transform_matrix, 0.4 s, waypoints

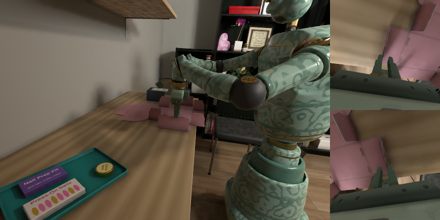R 544 -190 842, 1 10 -100, 0 -100 -10, 16. L 545 196 842, 2 -9 -100, 0 -100 9, 16. Base. Camera 465 902 1109, 18 -93 -34, -98 -20 5
right matrix: 1.000 -0.003 0.013 0.544 -0.004 -0.995 0.096 -0.190 0.012 -0.096 -0.995 0.842; gripper: 0.016
left matrix: 1.000 0.000 0.016 0.545 0.001 -0.996 -0.092 0.196 0.016 0.092 -0.996 0.842; gripper: 0.016
base: 0.000 0.000 0.000

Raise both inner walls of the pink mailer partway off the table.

right matrix: 1.000 -0.004 0.008 0.551 -0.005 -0.995 0.099 -0.187 0.008 -0.099 -0.995 0.837
left matrix: 1.000 0.000 0.009 0.551 0.001 -0.995 -0.096 0.195 0.009 0.096 -0.995 0.837
